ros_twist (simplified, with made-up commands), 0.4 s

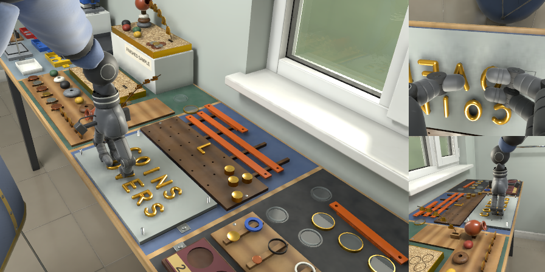R 439 113 8, 6 -8 -99, -54 84 -11, 28, tips 0 -29 158, 15 22 155, -15 22 155. Base. Camera 596 -680 623, 6 83 -55, 100 -6 2

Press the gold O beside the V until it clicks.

twist: {linear: {x: 0.001, y: 0.000, z: 0.018}, angular: {x: 0.00, y: 0.00, z: 0.00}}
gripper: {position: 0.024}
thumb: {thumb_x: 0.000, thumb_y: 0.016, thumb_z: -0.001}
index: {index_x: 0.000, index_y: -0.019, index_z: -0.005}
middle: {middle_x: 0.000, middle_y: -0.017, middle_z: -0.004}
cmd_vel: {linear: {x: 0.000, y: 0.000}, angular: {z: 0.000}}
